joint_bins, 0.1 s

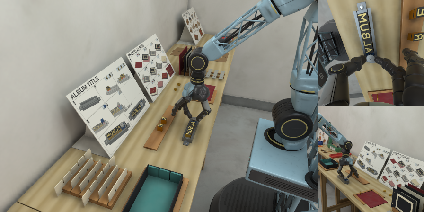R joints -10 -1 1 134 0 47 17, 453 73 60, -1 0 -100, 99 -12 -1, 22, tips 0 -25 174, 30 95 176, 0 20 177, -30 95 176. Torso joints 300. Base. Camera 209 931 681, 38 -75 -54, -90 -44 0

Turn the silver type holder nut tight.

128 125 128 125 128 134 124 66 128 125 128 128 135 124 128 132 129 128 135 124 128 128 128 128
